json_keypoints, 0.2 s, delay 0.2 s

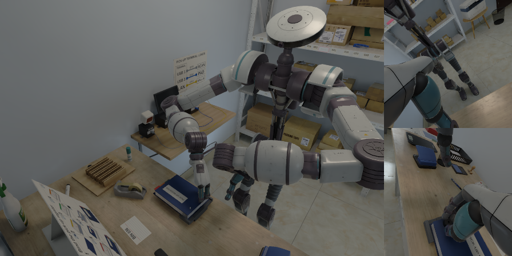R 564 -49 82, -1 0 -100, 68 74 -1, 12, tips 14 42 152, 34 71 154, 8 77 155. L 476 85 160, -1 0 -100, 100 3 -1, 119, tips 21 38 137, 30 -152 137, 6 -153 139. Base. Camera 1176 429 916, -63 -57 -52, -67 74 1
{"right": {"points": [566.0, -49.1, 202.5, 553.6, -60.7, 82.6, 575.0, -37.5, 82.3], "thumb": [13.9, 42.4, 151.6], "index": [34.3, 71.4, 153.7], "middle": [8.3, 77.4, 154.6]}, "left": {"points": [477.3, 85.7, 279.7, 545.7, 87.3, 159.0, 406.8, 82.9, 160.3], "thumb": [21.5, 37.6, 137.1], "index": [29.7, -152.3, 137.4], "middle": [5.7, -153.2, 138.5]}, "base": [0.0, 0.0, 0.000]}

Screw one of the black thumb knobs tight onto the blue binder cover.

{"right": {"points": [566.1, -50.3, 202.5, 558.3, -57.0, 82.6, 573.0, -43.4, 82.5], "thumb": [30.4, 64.1, 144.8], "index": [31.0, 63.3, 150.6], "middle": [7.6, 61.6, 147.7]}, "left": {"points": [478.0, 85.2, 279.2, 546.3, 87.0, 158.5, 407.4, 82.6, 159.9], "thumb": [21.9, 37.1, 136.3], "index": [29.8, -153.1, 137.7], "middle": [5.4, -153.8, 138.7]}, "base": [-0.1, 0.0, 0.000]}
